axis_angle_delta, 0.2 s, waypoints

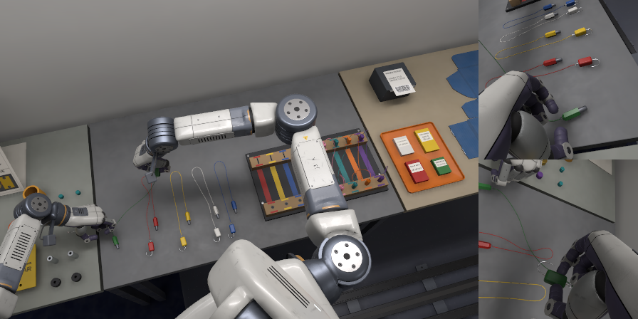R 554 -1 966, -11 -24 -96, 60 75 -26, 4, tips 18 32 106, 18 60 108, 7 44 66, -10 42 59, -21 41 53. L 499 235 848, -31 4 -95, 4 100 3, 9, tips 17 -30 107, 17 -65 108, 6 -43 74, -10 -40 66, -22 -40 59. Base. Camera 43 20 1936, 39 -23 -89, -49 -87 0

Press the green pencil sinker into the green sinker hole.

right position: 0.1 -0.2 0.1; rotation: -0.75 -0.53 -0.40 0.3; gripper: 0.2; thumb: 0.0 0.1 -0.1; index: 0.1 -0.3 -0.1; middle: 0.0 0.0 0.0; ring: 0.0 0.0 -0.1; little: 0.0 0.0 0.0
left position: 0.0 0.0 -0.1; gripper: 0.9; thumb: 0.0 0.0 0.0; index: 0.0 0.0 -0.1; middle: 0.0 -0.1 -0.1; ring: 0.0 0.1 0.0; little: 0.0 0.0 0.0
base: 0.0 0.0 0.0
